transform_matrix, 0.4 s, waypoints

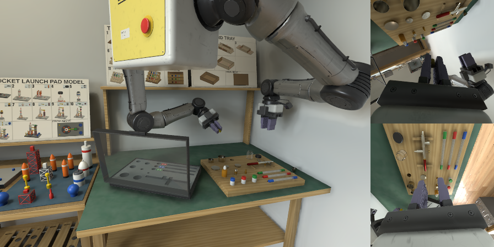R 484 -155 229, -1 0 -100, -32 -95 1, 25. L 399 54 190, 1 -82 -58, 76 -37 54, 10. Base. Camera -369 -477 422, 69 69 -22, 71 -70 2
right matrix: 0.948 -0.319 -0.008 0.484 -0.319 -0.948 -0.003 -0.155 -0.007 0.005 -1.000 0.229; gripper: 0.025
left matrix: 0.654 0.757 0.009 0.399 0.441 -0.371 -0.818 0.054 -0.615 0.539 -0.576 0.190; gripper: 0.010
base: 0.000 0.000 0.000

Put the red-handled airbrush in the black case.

right matrix: 0.871 -0.492 0.000 0.492 -0.492 -0.871 -0.001 -0.128 0.000 0.001 -1.000 0.130
left matrix: 0.656 0.754 0.003 0.352 0.270 -0.232 -0.935 0.044 -0.704 0.614 -0.356 0.206; gripper: 0.000
